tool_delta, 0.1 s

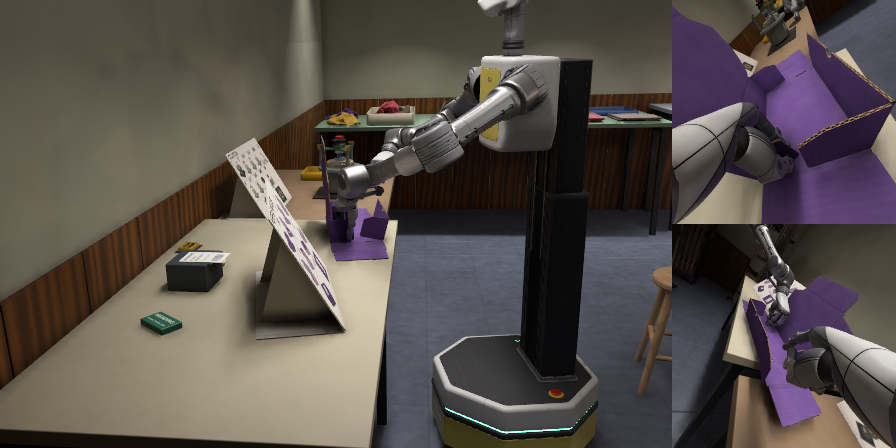R 146 518 2262, -18 94 -28, -49 -33 -81, 0, tips 27 85 102, 31 118 131, 5 43 71, -11 41 63. L 19 587 1905, -1 100 0, 29 0 -96, 0, tips 17 -40 134, 24 -53 135, 6 -53 133, -11 -52 131. Base. Camera 1385, -1 28 96, 100 3 0

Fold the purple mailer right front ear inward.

R525471496497502498500t500500500m500500499r500500500 L500502515500501500500t504468486i496517491m499506498r500504498 B500500500
